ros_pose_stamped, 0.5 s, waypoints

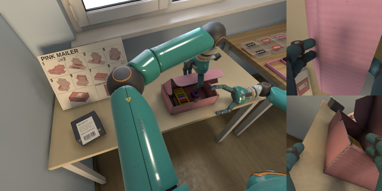R 524 -123 51, 1 99 -11, 79 6 62, 106, tips 0 -61 146, 12 60 147, -12 63 146. L 570 9 187, 19 1 -98, -98 -9 -19, 62, tips 0 40 145, 12 -39 146, -12 -39 146. Base. Camera 156 255 657, 62 -4 -78, -16 -98 -8
right_pose: {position: {x: 0.5239, y: -0.1227, z: 0.0512}, orientation: {x: -0.327, y: -0.669, z: -0.602, w: 0.288}}
right_gripper: {position: 0.1060}
right_thumb: {thumb_x: 0.0000, thumb_y: -0.0614, thumb_z: 0.1456}
right_index: {index_x: 0.0115, index_y: 0.0601, index_z: 0.1469}
right_middle: {middle_x: -0.0115, middle_y: 0.0633, middle_z: 0.1459}
left_pose: {position: {x: 0.5703, y: 0.0093, z: 0.1869}, orientation: {x: -0.736, y: 0.670, z: -0.067, w: 0.069}}
left_gripper: {position: 0.0621}
left_thumb: {thumb_x: 0.0000, thumb_y: 0.0400, thumb_z: 0.1453}
left_index: {index_x: 0.0115, index_y: -0.0391, index_z: 0.1464}
left_middle: {middle_x: -0.0115, middle_y: -0.0391, middle_z: 0.1464}
base: {forward: 0.0000, left: 0.0000, turn_left: 0.000}

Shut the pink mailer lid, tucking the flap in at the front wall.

right_pose: {position: {x: 0.5238, y: -0.1236, z: 0.0453}, orientation: {x: -0.337, y: -0.667, z: -0.595, w: 0.295}}
right_gripper: {position: 0.0910}
right_thumb: {thumb_x: 0.0000, thumb_y: -0.0613, thumb_z: 0.1457}
right_index: {index_x: 0.0115, index_y: 0.0604, index_z: 0.1469}
right_middle: {middle_x: -0.0115, middle_y: 0.0487, middle_z: 0.1479}
left_pose: {position: {x: 0.6087, y: 0.0131, z: 0.1547}, orientation: {x: -0.740, y: 0.673, z: -0.002, w: -0.003}}
left_gripper: {position: 0.0580}
left_thumb: {thumb_x: 0.0000, thumb_y: 0.0341, thumb_z: 0.1448}
left_index: {index_x: 0.0115, index_y: -0.0337, index_z: 0.1460}
left_middle: {middle_x: -0.0115, middle_y: -0.0340, middle_z: 0.1459}
base: {forward: 0.0001, left: 0.0000, turn_left: 0.000}
